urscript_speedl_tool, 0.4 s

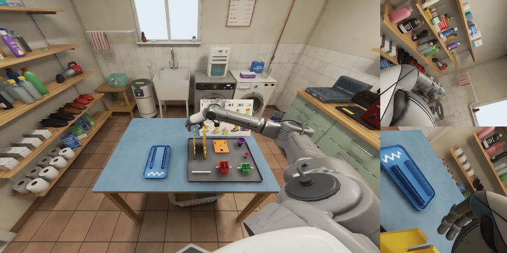R 32 559 624, -2 94 34, -100 0 -7, 47, tips 13 19 134, 25 82 135, 6 82 135, -11 83 131. L -513 110 172, 34 -16 93, 89 -26 -37, 104, tips 9 10 133, 25 -112 135, 6 -113 135, -11 -113 131. Base. Head -26 41. Camera 1579, 0 65 76, 100 0 0

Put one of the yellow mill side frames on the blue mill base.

speedl(in_tool([0.007, -0.002, 0.062, 0.01, 0.01, 0.02]), a=5) # right
rq_move(184) # right
set_thumb([0.000, 0.009, 0.000]) # right
set_index([0.000, -0.016, 0.000]) # right
set_middle([0.000, -0.015, 0.000]) # right
set_ring([0.000, -0.017, 0.000]) # right
speedl(in_tool([0.000, 0.000, 0.000, 0.00, 0.00, 0.00]), a=5) # left
rq_move(0) # left
set_thumb([0.000, 0.000, 0.000]) # left
set_index([0.000, 0.000, 0.000]) # left
set_middle([0.000, 0.000, 0.000]) # left
set_ring([0.000, 0.000, 0.000]) # left
set_base([0.000, 0.000, 0.000])
set_head([0.00, 0.00])
